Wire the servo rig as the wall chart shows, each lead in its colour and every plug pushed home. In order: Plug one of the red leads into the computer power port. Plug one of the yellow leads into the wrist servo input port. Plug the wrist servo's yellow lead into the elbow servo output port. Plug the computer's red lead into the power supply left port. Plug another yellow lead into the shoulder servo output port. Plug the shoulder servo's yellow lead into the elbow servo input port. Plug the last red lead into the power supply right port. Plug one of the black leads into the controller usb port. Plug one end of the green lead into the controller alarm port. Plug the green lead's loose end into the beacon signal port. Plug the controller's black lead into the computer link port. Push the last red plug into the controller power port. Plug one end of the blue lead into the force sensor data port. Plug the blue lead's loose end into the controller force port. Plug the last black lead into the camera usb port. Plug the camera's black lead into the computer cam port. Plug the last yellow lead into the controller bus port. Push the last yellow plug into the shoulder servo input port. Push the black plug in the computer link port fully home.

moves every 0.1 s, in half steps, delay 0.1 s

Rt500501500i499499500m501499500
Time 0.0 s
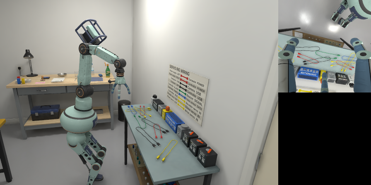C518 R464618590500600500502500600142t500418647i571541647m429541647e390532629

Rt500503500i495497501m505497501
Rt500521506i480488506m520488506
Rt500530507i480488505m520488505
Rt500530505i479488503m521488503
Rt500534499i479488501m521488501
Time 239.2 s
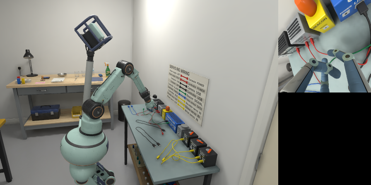C518 R539676641540583540444556439026t500529603i515509646m485509646e475560572

R457502577506468499500
R458506576506468499500
R457510581505466502500
R457520581502464504500
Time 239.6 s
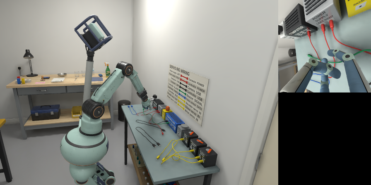C518 R529677659531579553461561431026t500529603i515509646m485509646e474563579

R459528578499464503500
R464532569500468500500
R470534559500474500500
R478530545498480501500
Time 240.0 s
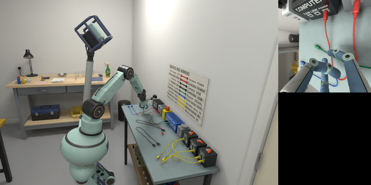C518 R519683676515579559480561423026t500529603i515509646m485509646e475572587

R484526533497484499500
R491516521500490500500
R497506508500496500500
hold
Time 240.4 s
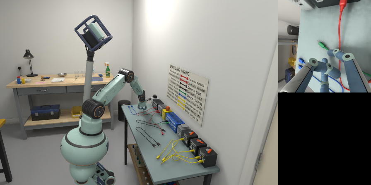C518 R515688684508580559489560420026t500528603i515509646m485509646e475579592

hold
R508498516
R516498530
R513510529
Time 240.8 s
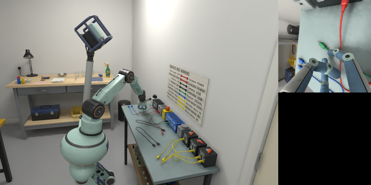C518 R515688685508580559490559420026t500529603i515509646m485509646e476580593

R508520520
R505522513
R502520504
hold
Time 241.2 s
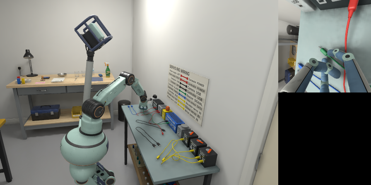C518 R518692690508581559490559420026t500528603i515509646m485509646e477586596

hold
R500500500
hold
hold
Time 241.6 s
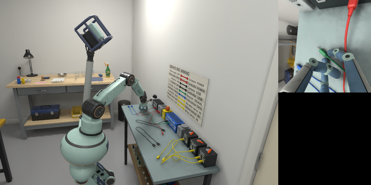C518 R518693690508580559490559420026t500529603i515509646m485509646e477587596

R500504500
R500506500
R500506500
R500506500
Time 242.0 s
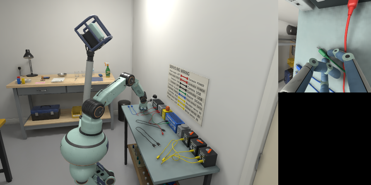C518 R518694690508580559490559420026t500529603i515509646m485509646e477588597

R500508500m500500501
R501508502i501502502m500502502
Ri501503502m500503502
Ri502505503m499506503
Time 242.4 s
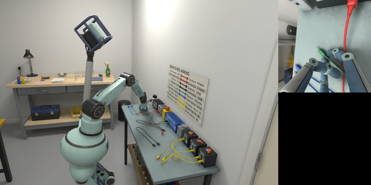C518 R518694690508580559490559420024t500528603i514507646m486506646e477588597

Ri503507503m498508503
Ri504509503m497510502
Ri491496499m509496499
Ri483490490m518490490
